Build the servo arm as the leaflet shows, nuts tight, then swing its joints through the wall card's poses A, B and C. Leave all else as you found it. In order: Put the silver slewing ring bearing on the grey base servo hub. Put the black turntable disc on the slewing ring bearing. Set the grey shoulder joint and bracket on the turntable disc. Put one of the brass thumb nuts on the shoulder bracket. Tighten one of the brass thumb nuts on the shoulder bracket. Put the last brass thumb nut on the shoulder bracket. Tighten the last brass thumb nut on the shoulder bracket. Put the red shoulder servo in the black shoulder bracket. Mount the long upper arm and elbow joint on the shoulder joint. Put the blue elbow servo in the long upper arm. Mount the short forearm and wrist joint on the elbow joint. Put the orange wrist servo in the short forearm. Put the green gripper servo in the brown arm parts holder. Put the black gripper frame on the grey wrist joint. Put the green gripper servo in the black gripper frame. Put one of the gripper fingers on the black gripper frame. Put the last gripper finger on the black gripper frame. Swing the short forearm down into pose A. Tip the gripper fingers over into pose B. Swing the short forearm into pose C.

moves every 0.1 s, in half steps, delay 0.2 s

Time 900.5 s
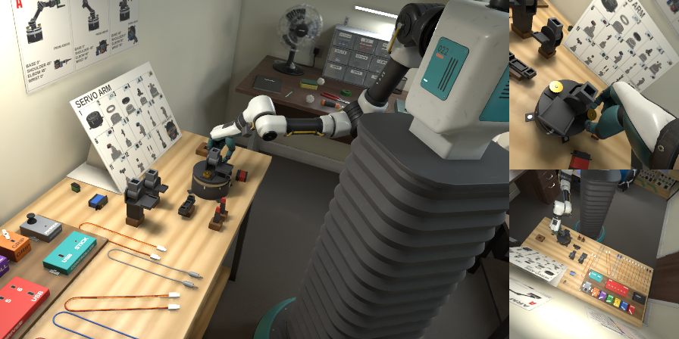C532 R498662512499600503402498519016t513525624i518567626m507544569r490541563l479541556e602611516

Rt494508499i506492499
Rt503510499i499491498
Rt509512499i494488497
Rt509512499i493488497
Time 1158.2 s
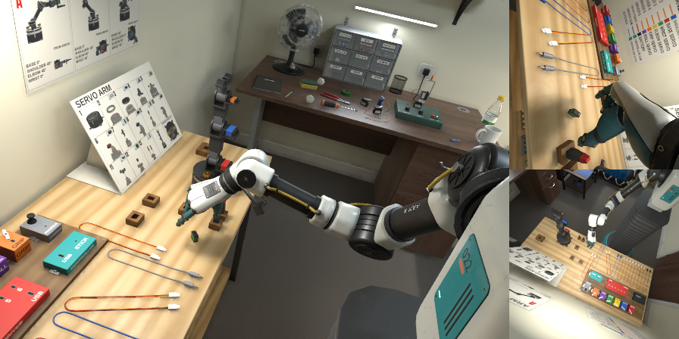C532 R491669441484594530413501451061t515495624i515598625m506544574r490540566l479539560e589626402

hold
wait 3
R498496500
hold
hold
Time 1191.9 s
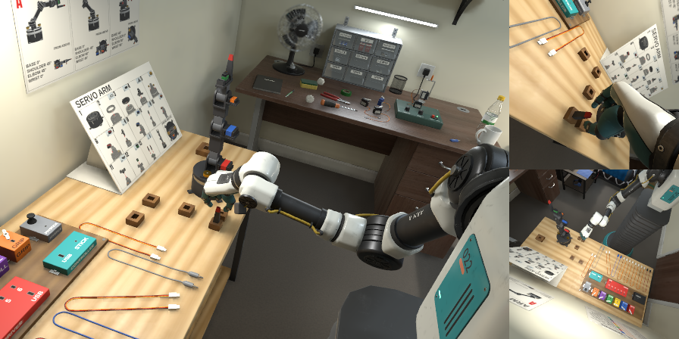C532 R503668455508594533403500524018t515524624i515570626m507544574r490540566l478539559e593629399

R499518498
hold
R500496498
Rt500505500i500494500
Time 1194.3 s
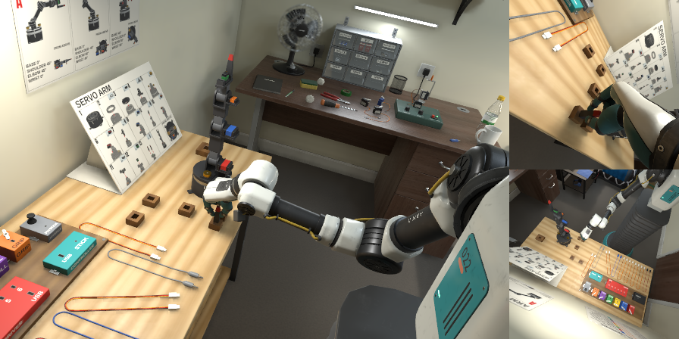C532 R503669456508594533403500524001t516534624i521557626m507544565r490541558l479540552e593629398

R492410508t506518494m500501499r499501499l500501499
R487394513500502500500t509517494i495480490r499501499
R484386517
R483380521502504499500t511517494r500501499
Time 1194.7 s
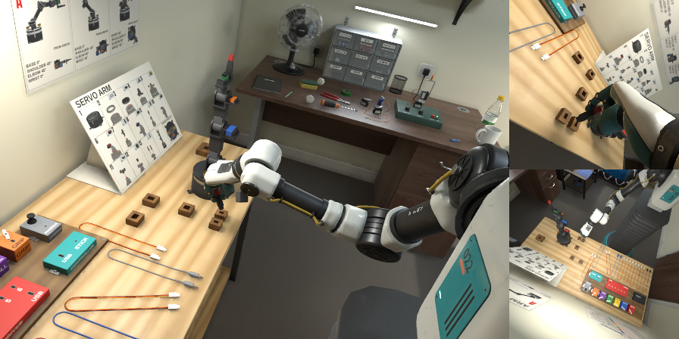C532 R501650458508594533403499525002t513534624i518556626m507545563r490542556l478542551e592625405

R482380523i504483493
R482382524500502500500t502520493
R483384527500502500500
R482382531
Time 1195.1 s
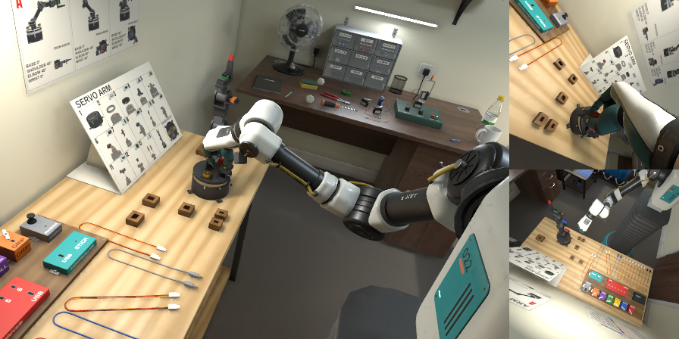C532 R498629462509594534404499526003t522533624i518556626m507545563r490543556l478542551e583617413

R482384533502502500500t499519494i500481492
R483386537502502500500
R484388539502502500500
R485388546502504500500
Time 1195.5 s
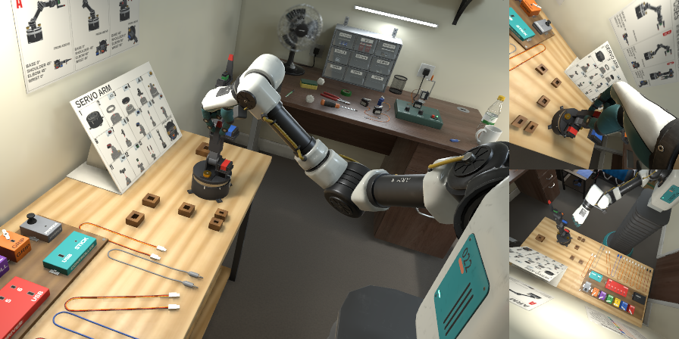C532 R494607469509594534404499528003t520533624i516556626m507545563r490543556l478542551e570607418

R486392552
R488398559
R493404564502502500500
R499420557t499519493
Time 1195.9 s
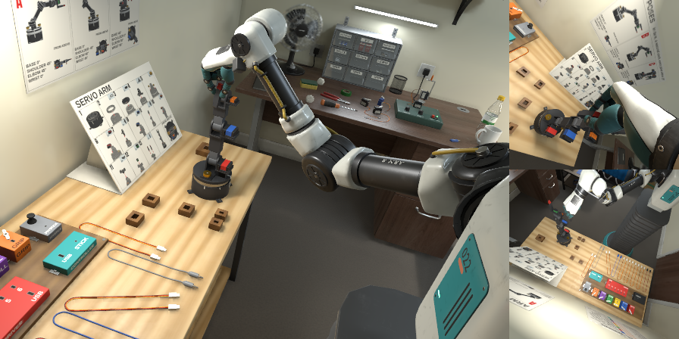C532 R491585481510594534404499529003t520533625i516557626m507545563r490543556l478542551e555591420

R504436544
R505456530
R505476522502502500500
R503496515
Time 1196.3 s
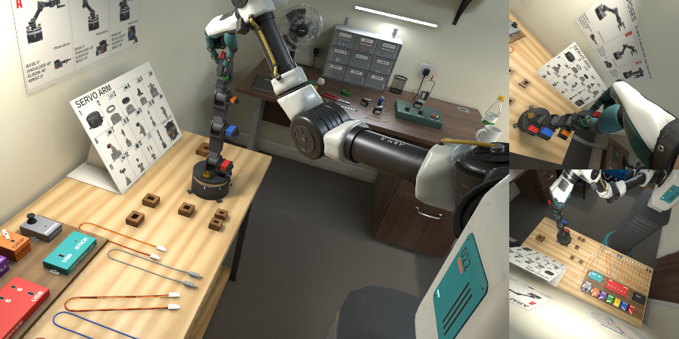C532 R491573491510594534405499530003t519533624i516557626m507545563r490543556l478542551e548577421

R503514505
R502520499t499518493
R503512497502500500500
hold
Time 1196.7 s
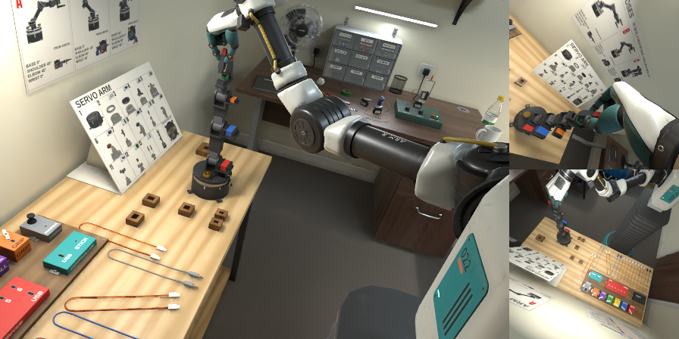C532 R492575493510593534405499531003t518533624i516557626m507545563r490543556l478542551e548577421

hold
hold
hold
hold
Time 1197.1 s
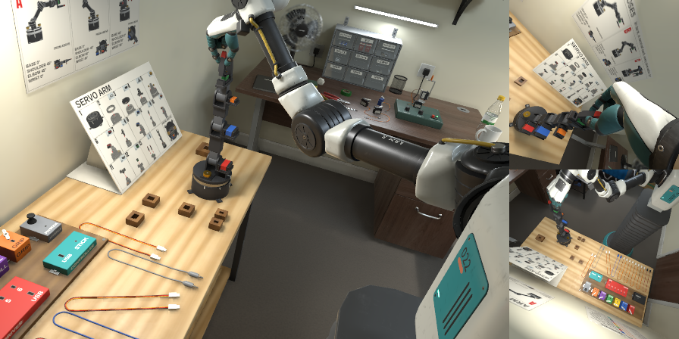C532 R492575493510593535405499531003t517533624i516557626m507545563r490543556l478542551e549578421

R503496497
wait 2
R503496497500496500500
R503496495500490498500
R505498495500486498500
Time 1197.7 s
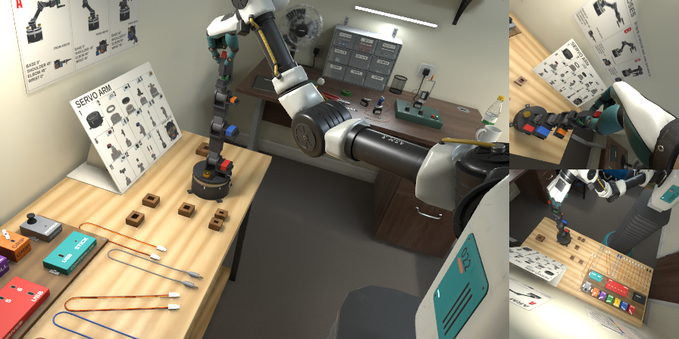C532 R492576493510593535405499530003t516533624i516557626m507545563r490543556l478542551e549578421

R503502497500488498500
R503504497500492500500
R501506496
R503506497
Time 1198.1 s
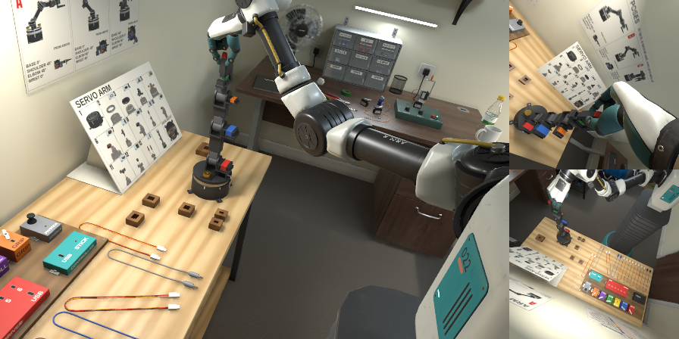C532 R492577493508593536403500522003t516533624i516557626m507545563r490543556l478542551e550578422

R503508497
R503508497t500518494
R502508499
R502508499
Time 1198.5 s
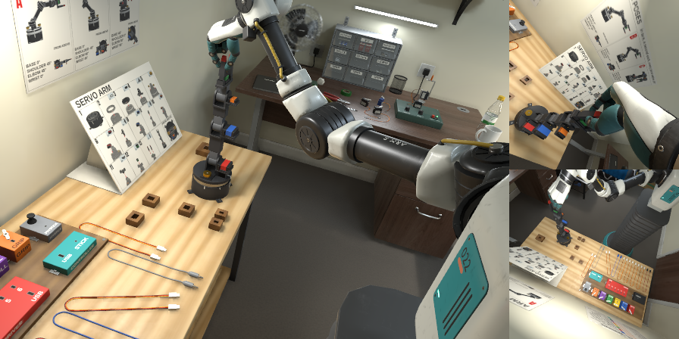C532 R492579493508593536402500522003t516533624i516557626m507545563r490543556l478542551e552580423

R503510497
R503510497
R503508497
R503504497
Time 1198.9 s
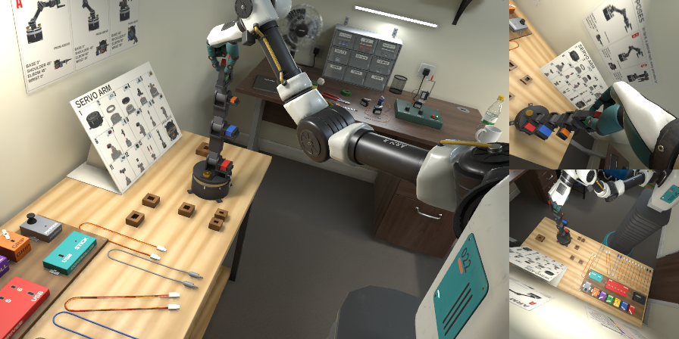C532 R492581493508593536403500522003t516533624i516557626m507545563r490543556l478542551e553582423

hold
R502502499
hold
hold
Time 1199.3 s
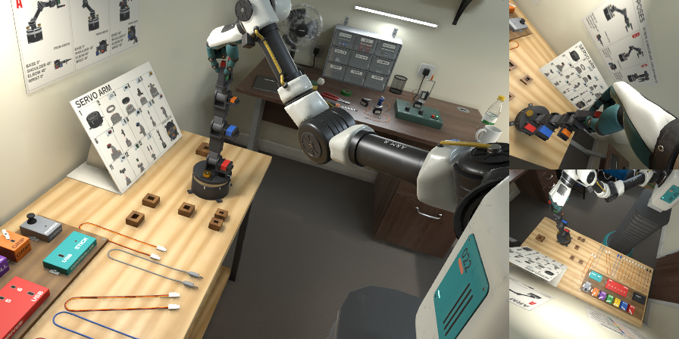C532 R492582493507593536403499522003t516533624i516557626m507545563r490543556l478542551e553582423

R502496499500500500500
hold
hold
hold
R503496497
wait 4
Rt500508498i501491497
Rt500499500i500501500
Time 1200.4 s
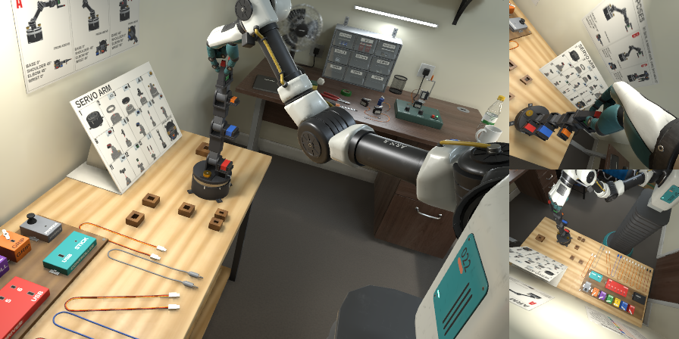C532 R492581493507593536403499522003t516533624i516557626m507545563r490543556l478542551e553582423

Rt500498500i500502500
Rt500496500i500504500
Rt500489500i499512499m500499503r500499502l500499502
Rt500491500i499513499m500498504r500499504l500499503
Rt499496500i499508499m500499507r500497505l501498506
Ri500501500m500499507r500499506l500500504
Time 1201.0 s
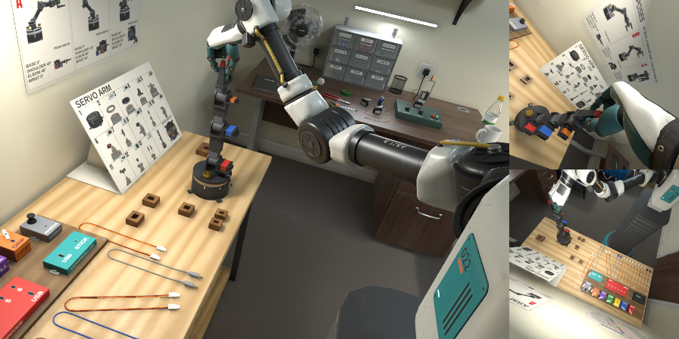C532 R492582493508593536403499522015t516526624i515566626m507544565r490542557l478541552e553582423

Rt500501500m500500506l500500502
Rm500500502r500501503l500500502
Rm499500502r500500502
Rr500500502
